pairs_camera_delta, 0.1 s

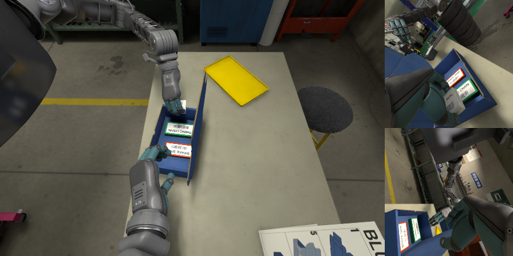R -65 93 422, 35 -14 93, -50 -86 6, 34, tips 15 22 124, 20 71 125, 4 72 125, -12 72 121. L -58 -86 692, 28 49 83, 5 -87 50, 49, tips 15 -13 124, 21 -77 125, 4 -77 125, -12 -73 121. Base. Camera 667, -2 -50 -87

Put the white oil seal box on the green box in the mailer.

R: position x=+0 y=+0 z=+0 rotation rx=+0.1 ry=+0.0 rz=+0.0 grip=-1 thumb thumb_x=+0 thumb_y=-1 thumb_z=+0 index index_x=+0 index_y=+0 index_z=+0 middle middle_x=+0 middle_y=+0 middle_z=+0 ring ring_x=+0 ring_y=+0 ring_z=+0 | L: position x=-1 y=+45 z=-14 rotation rx=+0.4 ry=+2.2 rz=+4.1 grip=-15 thumb thumb_x=+0 thumb_y=-18 thumb_z=-3 index index_x=+0 index_y=+10 index_z=-1 middle middle_x=+0 middle_y=+6 middle_z=-1 ring ring_x=+0 ring_y=+2 ring_z=+0 | base forward=+0 left=+0 turn_left=+0.0
